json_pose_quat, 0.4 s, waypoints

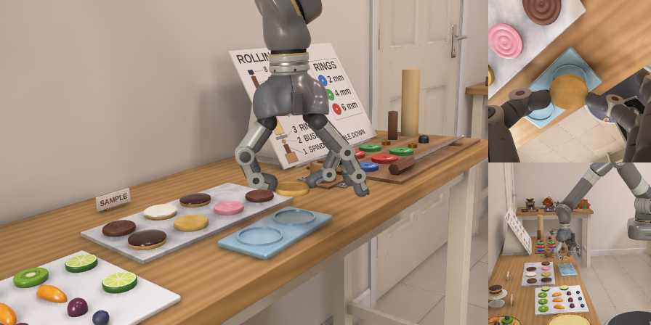R 517 219 63, -1 0 -100, -44 -90 0, 45, tips 0 -37 159, 30 99 173, 0 31 161, -30 99 173. Camera -96 658 292, 84 -48 -24, -51 -86 -6
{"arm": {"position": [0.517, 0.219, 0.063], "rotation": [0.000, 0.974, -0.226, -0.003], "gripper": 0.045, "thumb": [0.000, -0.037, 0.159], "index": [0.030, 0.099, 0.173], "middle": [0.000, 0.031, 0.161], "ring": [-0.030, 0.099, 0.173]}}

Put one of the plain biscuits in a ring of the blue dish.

{"arm": {"position": [0.512, 0.219, 0.028], "gripper": 0.029, "thumb": [0.000, -0.033, 0.157], "middle": [0.000, 0.026, 0.159]}}
